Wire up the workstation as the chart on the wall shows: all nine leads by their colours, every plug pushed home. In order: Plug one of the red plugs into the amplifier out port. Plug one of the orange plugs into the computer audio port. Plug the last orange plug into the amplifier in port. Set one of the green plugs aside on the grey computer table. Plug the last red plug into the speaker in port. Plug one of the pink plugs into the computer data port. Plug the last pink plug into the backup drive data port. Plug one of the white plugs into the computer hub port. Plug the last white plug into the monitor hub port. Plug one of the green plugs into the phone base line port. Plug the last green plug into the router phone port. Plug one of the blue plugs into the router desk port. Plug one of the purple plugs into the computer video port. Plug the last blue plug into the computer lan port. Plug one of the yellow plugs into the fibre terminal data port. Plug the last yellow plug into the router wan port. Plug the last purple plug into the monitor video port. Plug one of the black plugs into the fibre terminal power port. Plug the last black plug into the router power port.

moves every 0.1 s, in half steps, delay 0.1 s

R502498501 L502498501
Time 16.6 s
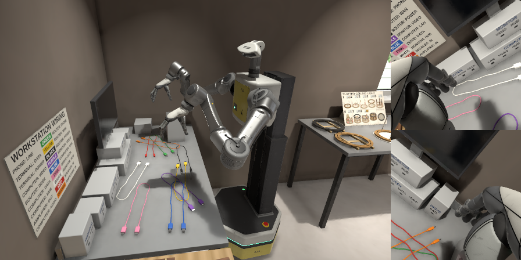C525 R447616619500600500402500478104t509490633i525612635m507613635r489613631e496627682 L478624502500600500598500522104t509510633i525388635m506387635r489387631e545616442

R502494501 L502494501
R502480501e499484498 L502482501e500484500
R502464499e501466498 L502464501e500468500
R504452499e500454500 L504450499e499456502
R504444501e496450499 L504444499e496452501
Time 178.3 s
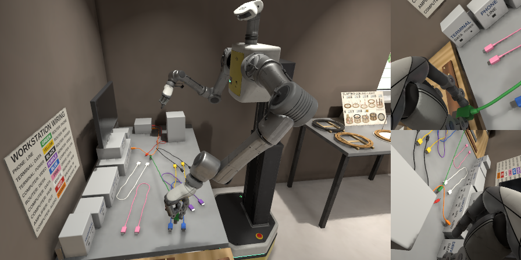C525 R446631631452588506499507400014t515530634i516572635m507547580r489543571e543621668 L492660402504599486596500528002t516463633i529437636m507452568r489454560e576549402

L566476496500492500500t512479492
L564474489500492498500t512477491i500526488
L559474480502494498500t512476491i504522491
L551474470502494500500t512476491
L547474461500492500500t512476491
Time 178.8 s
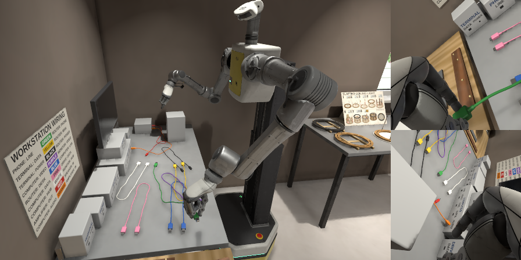C525 R446631631452588506499507400014t515530634i516572635m507547580r489543571e543621668 L508653397504599487594500534005t516465634i517436635m507452568r489454560e585537402

L544474458t512476491i504523490
L537474459500496500500t512476491
L530478463500496498500t512476491
L524484472500496498500t512476491
L518490483t512476491
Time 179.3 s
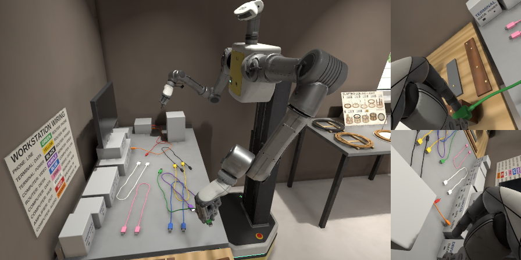C525 R446631631452588506499507400014t515530634i516572635m507547580r489543571e543621668 L516648387506599487592500538005t516465634i517436635m507452568r489454560e588528403

Lt512476491
L504496501t512476491
Lt512476491
Lt512476491
Lt512476491
Lt512476491
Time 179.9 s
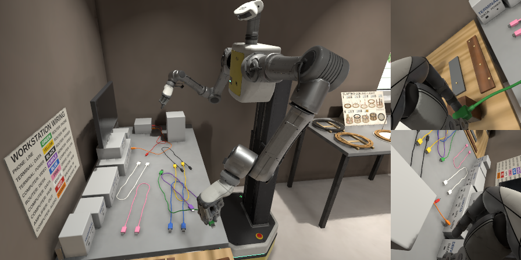C525 R446631631452588506499507400014t515530634i516572635m507547580r489543571e543621668 L517647386506599487592500539005t516465633i517436635m507452568r489454560e589526403

Lt512476491
Lt512476491
L500502510500502502500t512476491
L498508530500506502500t512476491
L496516550500512500500t512476491e495516497
L493524564500516500500t512476491e489526496
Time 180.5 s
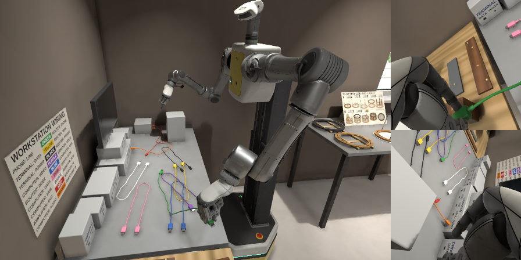C525 R446631631452588506499507400014t515530634i516572635m507547580r489543571e543621668 L517648389505599487593500537005t516465633i517436635m507452568r489454560e589528403

L492534568500520500500t512476491e493540494
L495546562500524500500t512476491
L497558553502524500500t512476491
L497566542502522500500t512476491
L497570534500518500500t512476491
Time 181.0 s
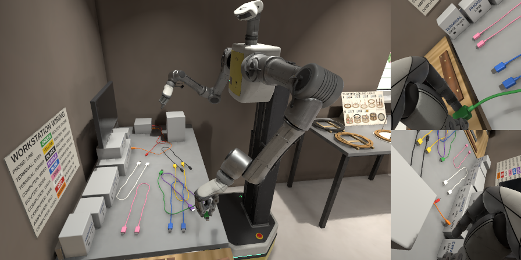C525 R446631632452588506499507400014t515530634i516572635m507547580r489543571e543621668 L515660405503599486598500518005t516465633i517436635m507452568r489454560e588539402

L498572528500514500500t512476491
L499568526500508500500t512476491
L499558522t512476491e492558507
L499554514t512476491e492554509
L501556506t512476491e498558512
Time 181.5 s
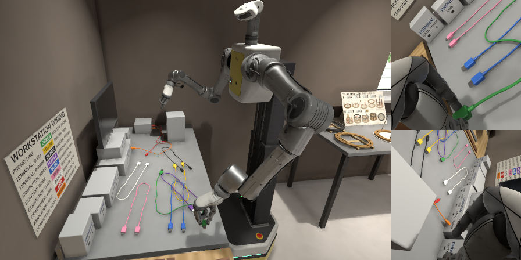C525 R446631631452588506499507400014t515530634i516572635m507547580r489543571e543622668 L514679412501599486600500508005t516465633i517436635m507452568r489454560e587559403

L502550502t512476491e499552512
L502536502t512476491e500538510
L504520501t512476491e501522506
L504506501t512476491e500508502
Lt512476491e500500500
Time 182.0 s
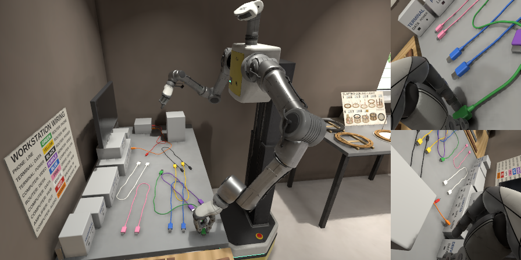C525 R446630631452588506499507400014t515530634i516572635m507547580r489543571e543622668 L514691413501599486600500508005t516465633i517436635m507452568r489454560e587571406

Lt512476491
Lt512476491
Lt507488497i502512496
Lt500499500i500501500
Lt500501500i500499500
hold
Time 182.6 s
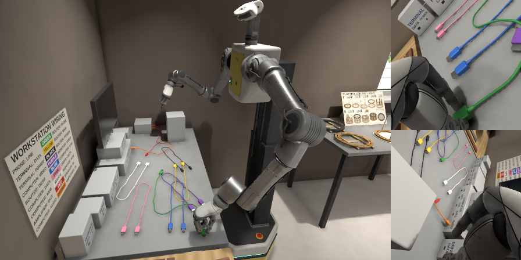C525 R446631631452588506499507400014t515530634i516572635m507547580r489543571e543622668 L514691413501599486600500508006t516466634i517435636m507452568r489454560e587571406

Lt500500499i500500499
Lt500501500i500499500
Lt499504500i499495500m500500501
Lt499509500i499490500m500500502r500502505
Lt499507500i499493500m500501508r500503507
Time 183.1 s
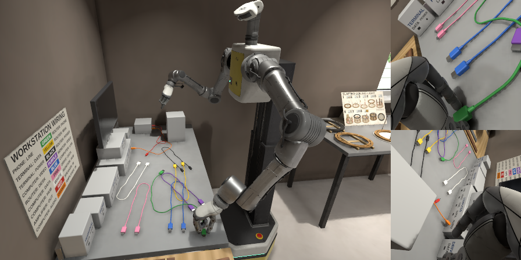C525 R446631631452588506499507400014t515530634i516572635m507547580r489543571e543622668 L514691413501599486600500508010t515468634i517432636m507452568r489454560e587571406

Lt500503500m500501505r500503507
Lm500500507r500501506
Lm499499504
hold
Lm500500502r500500501
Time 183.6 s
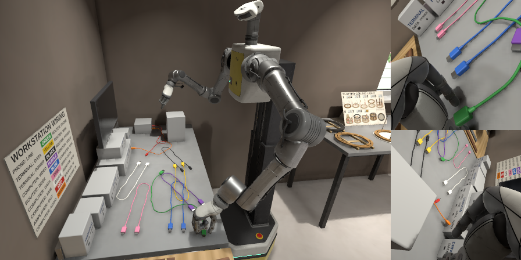C525 R446631631452588506499507400014t515530634i516572635m507547580r489543571e543622668 L514691413501599486600500508020t515474634i516425636m507452577r489457570e587571406

R505496505 L500490502m500500502
R511488508500504502500 L500474502
R518484514499506504500 L497448505m500500502
R525484519499508504500 L491418514
R529488527497510504500 L477402530498502502500e477414483
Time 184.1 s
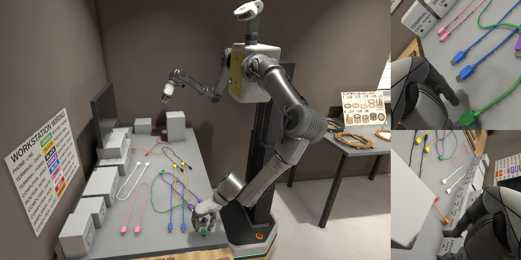C525 R448628633451587508496507400014t515530634i516572635m507547580r489543571e546622669 L513683413501599486600500508019t515474634i516425636m507453580r489457571e586561403

R533494529497512505500 L462400547496500501500
R533498529499512506500e546512493 L445418566494498499500
R531500527499512506500 L431446584490500498500
R532502525499514506500 L423470594486500499500
R532506525501514506500 L420486598484498499500
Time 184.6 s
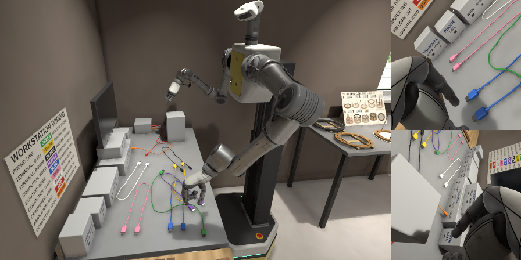C525 R456627641448584512484504401014t515530634i516572635m507547580r489543571e560624668 L498662430501598480600500508019t515474634i516425636m507453580r489457571e573555402

R532510525501514506500 L418496599484498499500e401580526
R532514525499516506500 L415498601482498498500e390582538
R530518525499516506500 L413498602482498498500e385584551
R528522522501514506500 L415500603482498498500e384582566
R526526520500514508500 L415500603482498500500e384574578
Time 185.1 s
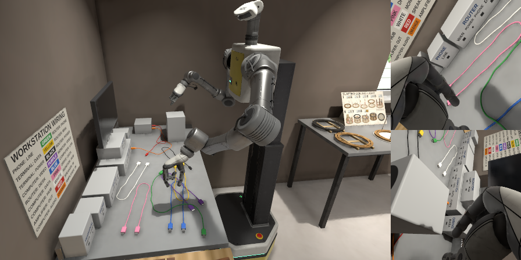C525 R464630647445582518472503404014t515530634i516572635m507547580r489543571e572626664 L478661452504594467600499510019t515474634i516425636m507453580r489457571e551572410

R523530517500514508500 L415498603482498500500e385564588
R521532515501514506500 L415498603484498501500e392554596
R521532515501512504500 L415500601484498501500e397544603
R521530515501510504500 L419500595486500499500
R518528512501510504500 L426498589490500500500
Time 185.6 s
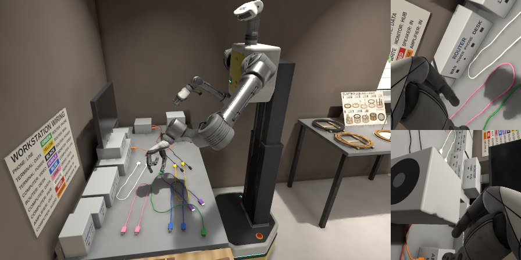C525 R469638652443578526460501408014t515530634i516572635m507547580r489543571e585629654 L455661479506588452599500512019t515474634i516425636m507453580r489457571e521588433

R516522510501508504500 L440496573491500502500
R513516507501506504500 L454498556493500503500
R509510504 L470498537e470502547
L488498516
hold
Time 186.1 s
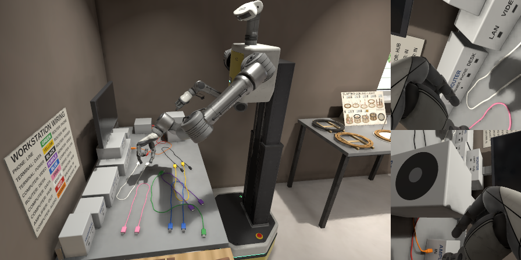C525 R472644655443576530454500411014t515530634i516572635m507547580r489543571e591630648 L439661497507584446599500512019t515474634i516425636m507453580r489457571e506592454

L503500496500500500500
R502498498
hold
hold
hold
L501498496
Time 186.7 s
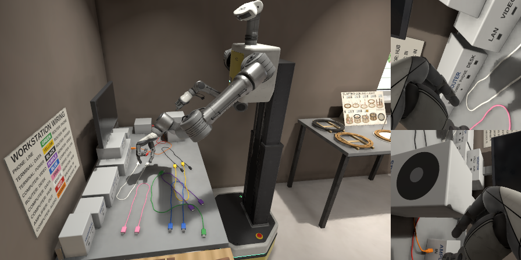C525 R472644655443576530454500411014t515530634i516572635m507547580r489543571e591630648 L439661497507584446599500512019t515474634i516425636m507453580r489457571e506592454

hold
hold
hold
B500500496
B500500484
B500500468
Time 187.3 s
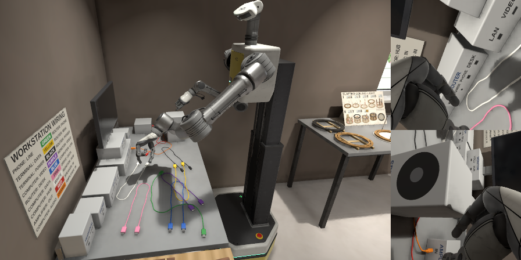C525 R473644655443576530454500411014t515530634i516572635m507547580r489543571e592630648 L439661497506584446599500512019t515474634i516425636m507453580r489457571e505592455

B500500454
L502498502 B499500442
B499500435
B500500432
B500500436
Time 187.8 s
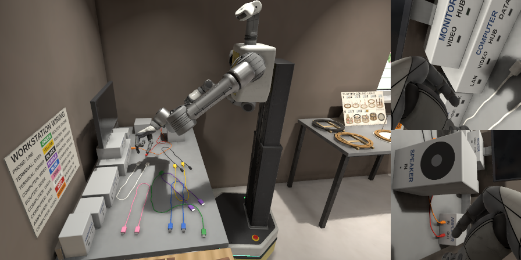C525 R492644675449576540438500421014t515530634i516572635m507547580r489543571e608630646 L430661525496584445600500493019t515474634i516425636m507453580r489457571e488592471

B500500443
B500500454
B500500469
B499500486
hold
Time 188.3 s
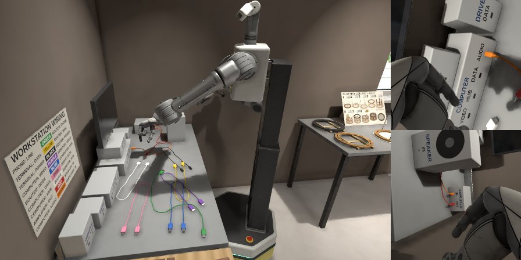C525 R517644692458576549424500435014t515530634i516572635m507547580r489543571e625630641 L427661557486584447597500474019t515474634i516425636m507453580r489457571e473592493

hold
hold
hold
hold
hold
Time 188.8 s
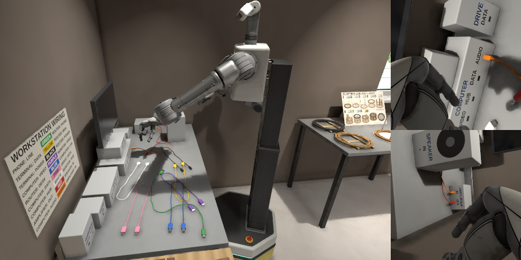C525 R517644691458576549424500435014t515530634i516572635m507547580r489543571e625630641 L427661557486584447597500474019t515474634i516425636m507453580r489457571e473592493

hold
L500506522t500498501i500504500
L498520545500502500500t500500501i500503499
L498544545500504500500t500493499i501509498m500500499r500500499
L499564531t500498500i500501500m499500500r500500501
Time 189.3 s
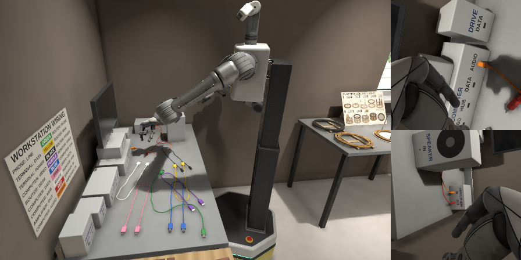C525 R517644691458576549424500435014t515530634i516572635m507547580r489543571e625630641 L426665563486584447596500473017t515473635i516428635m507453580r489457571e473594498

L501564516502504502500t500495499i500503500m500500499r500499500e516524532
L501550508t501487497i501510497m500500497r500499498
L502526502t500501500i500498500m500500501r499500500
L504508499t499504501i499495501r500501501
Lm500500502
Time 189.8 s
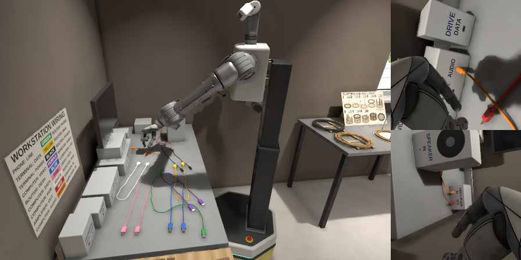C525 R517644691458576549424500435014t515530634i516572635m507547580r489543571e625630641 L426677567484584448596500471007t516466633i517433634m507453579r489456570e477599506

hold
L500502498
L502524498500502500500
L502548498500504498500
L502550498
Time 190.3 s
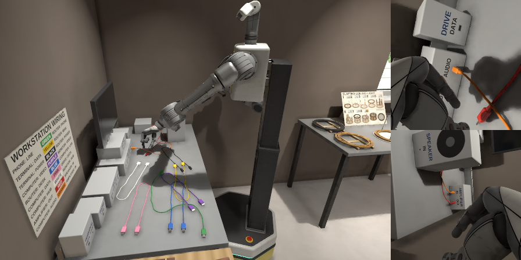C525 R517644691458576549424500435014t515530634i516572635m507547580r489543571e625630641 L426683567484584448595499470013t515470634i516429635m507453580r489457571e479602508

L502542500
L502532498
L502522498
L502510498
hold
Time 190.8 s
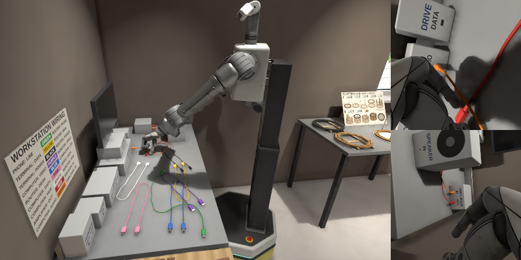C525 R517644691458576549424500435014t515530634i516572635m507547580r489543571e625630641 L426691567484584448595499470013t515470634i516429635m507453580r489457571e482605511

hold
Lt500498500i500501500
Lt501494500i500504500
hold
Lt501495500i500504500
Lt501496500i501504500
Lt501496500i501504500
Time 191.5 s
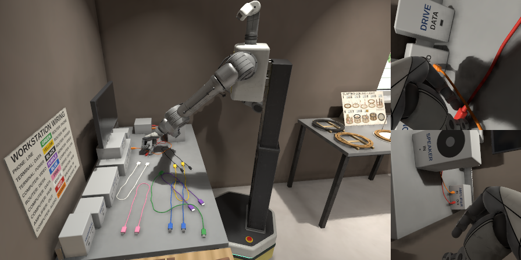C525 R517644691458576549424500435014t515530634i516572635m507547580r489543571e625630641 L426691567484584448595499470004t516464634i517433635m507453580r489457571e482606511

Lt501496500i501505500
Lt501496500i500505500
Lt500496498i500505498
Lt501486494i502515494m500500497r500499497
Lt502481492i504518492r500500497
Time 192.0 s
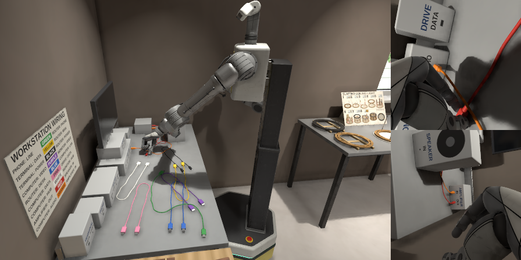C525 R517644691458576549424500435014t515530634i516572635m507547580r489543571e625630641 L426691567484584448595499470000t517461635i517436636m507453580r489457571e482606511

Lt501489496i502510496m500500496r500500497
Lt500489497m500500497r500500497
Lt501487496i501513496m500500497r500500497
Lt501490497i501510497m500500497r500500497
Lt500489497m500500497r500499497
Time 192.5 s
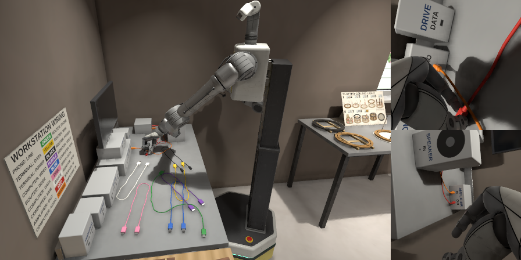C525 R517644691458576549424500435014t515530634i516572635m507547580r489543571e625630641 L426691567484584448595499470000t517460634i517437635m507453575r489457566e482606511

Lt501489496m500500497r500499497
L502496498t501489496m500500497r500499497e494494501
L502486498t501489496m500500497
L502474498t501490497m500500497r500499498
L500458500t501490497m500499497
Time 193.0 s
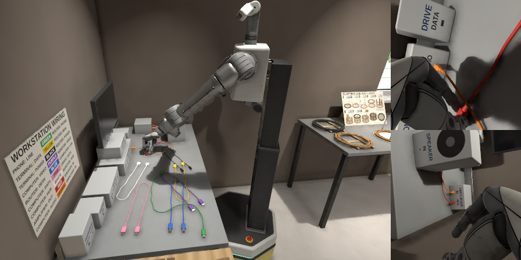C525 R517644691458576549424500435014t515530634i516572635m507547580r489543571e625630641 L426690567484584448595500470000t517460634i517437635m507452570r489455562e481605510

L501442504t501489497r500498499
L502428514500504500500t501488496i502512496e476468488
L504418520500508500500t501485495i502514495e472462491
L505414528500510500500t502483493i503517493e473462497
L506414535500510500500t502480492i503519492e475464507
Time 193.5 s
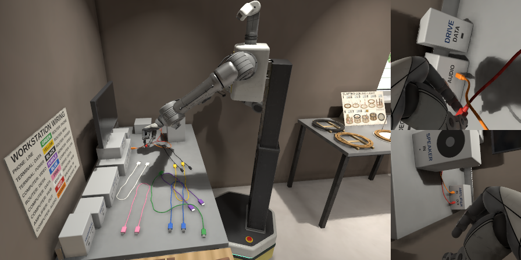C525 R517644691458576549424500435014t515530634i516572635m507547580r489543571e625630641 L426672571481584449594500466000t517460634i517437635m507451568r489453560e474596505

L505418542498510500500t502478491i504522490e477466516
L503424550498512500500t502476490i504524489e478466526
L503438562500512500500t502479492i502521491e483470542
L501450573500512500500t501487496i498513495
L500462579500514498500t501490497i500509497
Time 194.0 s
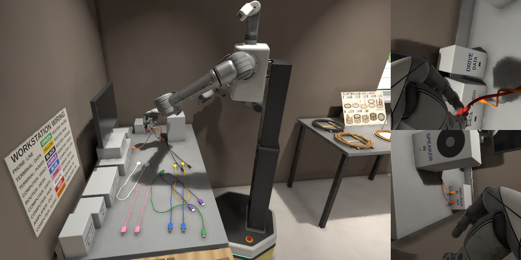C525 R517644691458576549424500435014t515530634i516572635m507547580r489543571e625630641 L427652585476584451589500455000t517460634i518438635m507451568r489453560e469587514

L496468582500516500500t501489497
L497472584500516500500t501487496i501511496e500478567
L497476586502516500500t502485495i502514495e504478568
L497478584502516502500t502482493i503517493e508480568
L497478584502516502500t502480492i503519492e512482567
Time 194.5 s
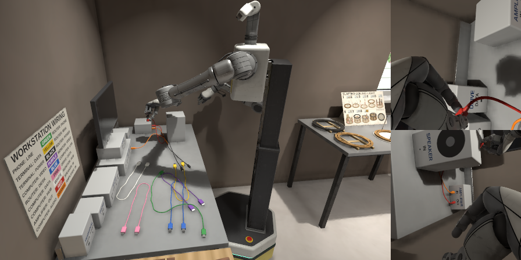C525 R517644691458576549424500435014t515530634i516572635m507547580r489543571e625630641 L425645609470584455582499443000t517460634i517437635m507451567r489453560e470582533

L503480585502518500500t503477491i504521491e516484566
L509480584502518500500t503475489i505524489e518484566
L518482576502516502500t503475489e521486559
L524486565502514502500t503476489
L525488550502512502500t503476490
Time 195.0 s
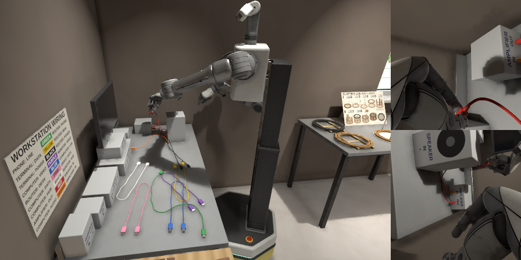C525 R517644691458576549424500435014t515530634i516572635m507547580r489543571e625630640 L426641630464584459574499432000t517459634i517437635m507451567r489453560e474578547

L522492533502510500500t502479491i504521491
L513496516t501487495i502513495
Lt501490497i502510497
L502498498t501490497
Lt501489497
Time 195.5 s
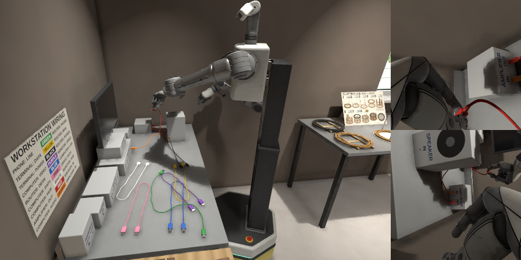C525 R517644691458576549424500435014t515530634i516572635m507547580r489543571e625630640 L430639639461584462569499427000t517460634i517437635m507451567r489453560e477578553

Lt501489496
hold
hold
hold
hold
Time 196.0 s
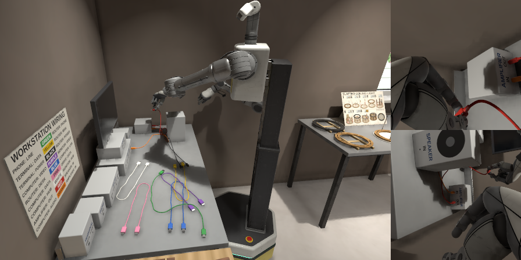C525 R517644691458576549424500435014t515530634i516572635m507547580r489543571e625630640 L430639639461584462569500427000t517460634i518437635m507451567r489453560e476578553

hold
hold
hold
hold
hold
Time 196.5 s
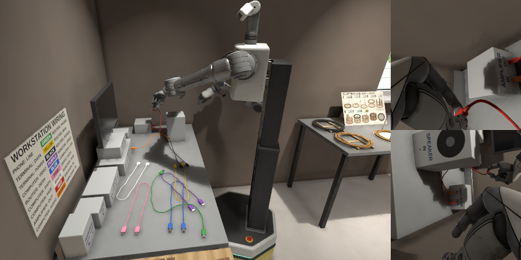C525 R517644691458576549424500435014t515530634i516572635m507547580r489543571e625630640 L430639639461584462569500427000t517460634i518437635m507451567r489453560e476578553

hold
hold
hold
hold
hold
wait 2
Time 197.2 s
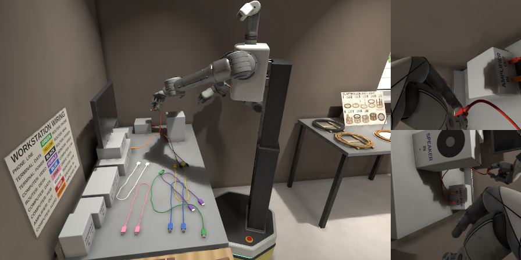C525 R517644691458576549424500435014t515530634i516572635m507547580r489543571e625630640 L430639639461584462569500427000t517460634i518437635m507451567r489453560e476578553

hold
hold
hold
hold
hold
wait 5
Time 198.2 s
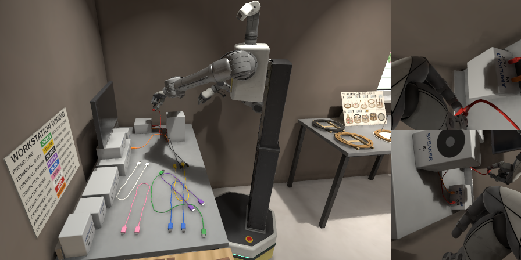C525 R517644691458576549424500435014t515530634i516572635m507547580r489543571e625630640 L430639639461584462569500427000t517460634i518437635m507451567r489453560e476578553

hold
hold
hold
hold
hold
hold
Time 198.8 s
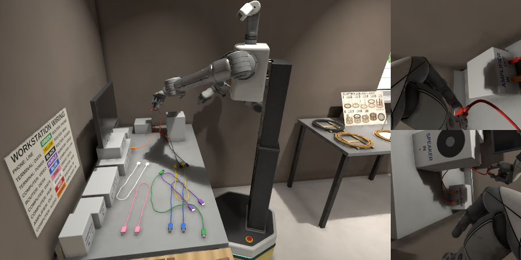C525 R517644691458576549424500435014t515530634i516572635m507547580r489543571e625630640 L430639639461584462569500427000t517460634i518437635m507451567r489453560e476578553

hold
hold
hold
hold
hold
hold
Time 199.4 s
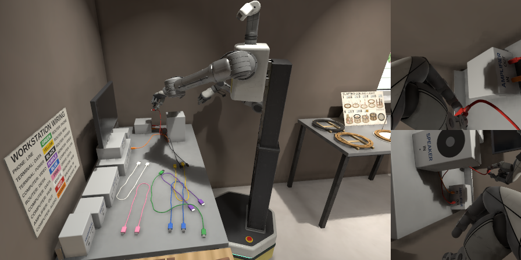C525 R517644691458576549424500435014t515530634i516572635m507547580r489543571e625630640 L430639639461584462569500427000t517460634i518437635m507451567r489453560e476578553

hold
hold
hold
hold
hold
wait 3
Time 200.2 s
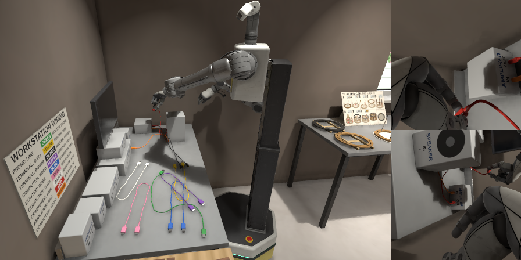C525 R517644691458576549424500435014t515530634i516572635m507547580r489543571e625630640 L430639639461584462569500427000t517460634i518437635m507451567r489453560e476578553

hold
hold
hold
hold
hold
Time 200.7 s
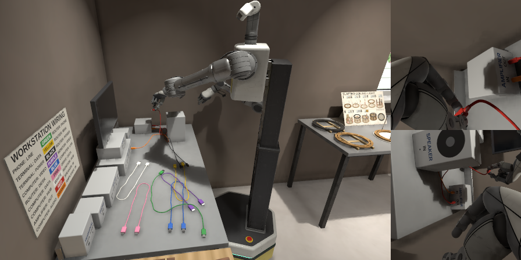C525 R517644691458576549424500435014t515530634i516572635m507547580r489543571e625630640 L430639639461584462569500427000t517460634i518437635m507451567r489453560e476578553

hold
Lt502490498i501511496
hold
hold
hold
hold
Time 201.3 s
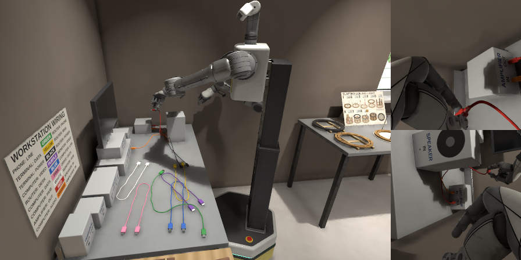C525 R517644691458576549424500435014t515530634i516572635m507547580r489543571e625630640 L430639639461584462569500427000t517461635i517437635m507451567r489453560e476578553

hold
hold
hold
hold
hold
hold
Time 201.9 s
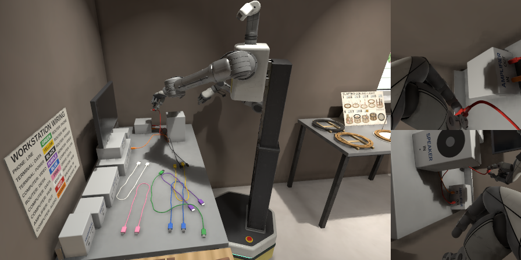C525 R517644691458576549424500435014t515530634i516572635m507547580r489543571e625630640 L430639639461584462569500427000t517461635i517437635m507451567r489453560e476578553

hold
L519496513500506502500
L536494532500510502500
L555494545500514502500e512484534
L570496548500516500500e507460539
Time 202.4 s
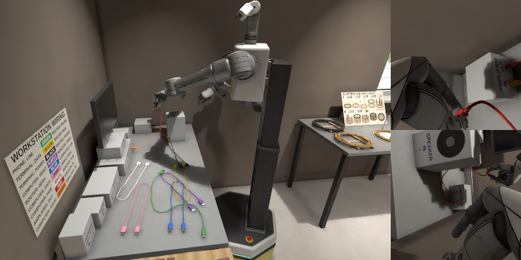C525 R517644691458576549424500435014t515530634i516572635m507547580r489543571e625630640 L435639644458584464565500424000t517461635i517437635m507451567r489453560e478576556

L579498545502516500500t502487495i502511496e509462537
L580500537502516500500t502484494i502514495e513484528
L582504528500518498500t502487495i502512496e516502522
L585506523500516498500t502489496i502510496e518508519
L582508516500514500500e517510515
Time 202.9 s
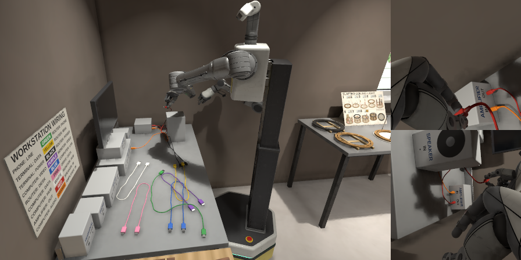C525 R517644691458576549424500435014t515530634i516572635m507547580r489543571e625630640 L456640655453584472552500415000t517460634i517437635m507451567r489453560e481572563

L573510511500514500500e514510512
L558508504500510500500i501510497
L544506498500508498500
L526504497
hold
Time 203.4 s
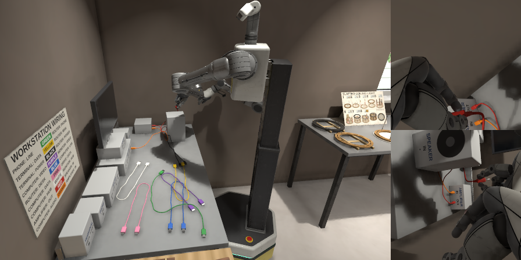C525 R517644691458576549424500435014t515530634i516572635m507547580r489543571e625630640 L471642658450584476543500410000t517460634i517437635m507451567r489453560e483574565

L502498498
Lt501490497i502511496
hold
hold
hold
